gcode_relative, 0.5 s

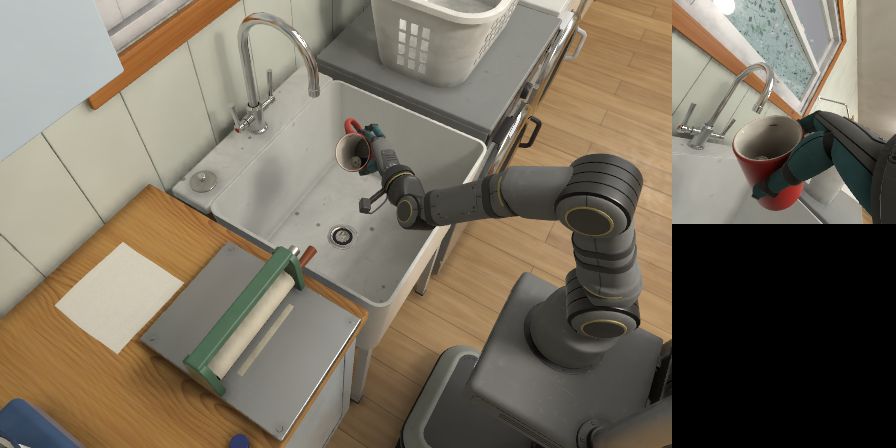R 571 -87 112, 69 -30 -66, 40 -60 69, 70, tips 13 -4 105, 16 81 106, 3 78 106. Camera 243 532 875, 30 -47 -83, -84 -54 0

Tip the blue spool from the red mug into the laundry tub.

G91 G1 X32.3 Y-48.5 Z-33.7 A-19.2 B6.7 C-3.9 S55.5
M100 (thumb) -0.9 -0.1 0.0
M100 (index) 0.3 0.9 0.0
